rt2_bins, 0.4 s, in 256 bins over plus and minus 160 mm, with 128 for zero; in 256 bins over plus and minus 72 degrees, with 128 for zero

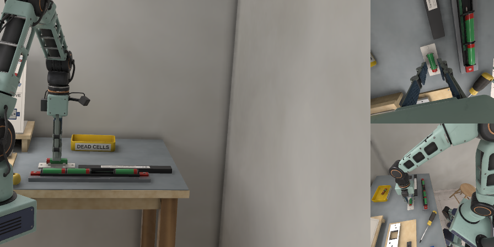R 441 176 48, -1 0 -100, -73 -68 1, 34. Base. Camera -875 -1145 566, 82 53 -22, 56 -83 6

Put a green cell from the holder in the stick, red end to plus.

0 128 128 121 128 128 128 192 128 128 128
